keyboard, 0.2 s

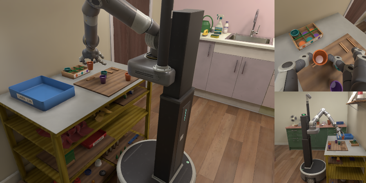R -349 486 1432, -23 74 63, 93 -2 36, 46, tips 0 -36 176, 30 105 171, 0 33 178, -30 109 169. Base. Camera 1433, 1 45 89, 100 -2 0

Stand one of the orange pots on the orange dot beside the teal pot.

> a42 w17 q6 x15
